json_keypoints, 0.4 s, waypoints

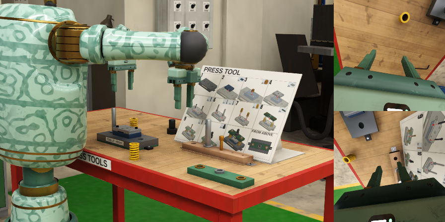R 452 -157 156, -2 1 -100, 97 26 -2, 43. L 431 303 159, 0 0 -100, -97 -26 0, 72. Base. Camera -397 -1616 439, 47 87 -18, 88 -47 0
{"right": {"points": [454.5, -157.4, 275.5, 421.9, -164.7, 156.1, 482.4, -148.6, 155.0]}, "left": {"points": [431.8, 302.6, 279.2, 386.8, 290.8, 159.4, 475.6, 314.6, 159.0]}, "base": [0.0, 0.0, 0.000]}

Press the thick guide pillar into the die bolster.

{"right": {"points": [501.9, -237.5, 273.5, 469.7, -245.6, 154.0, 530.2, -229.6, 153.0]}, "left": {"points": [431.8, 302.5, 279.1, 386.8, 290.7, 159.3, 475.6, 314.5, 158.9]}, "base": [0.1, 0.1, 0.000]}
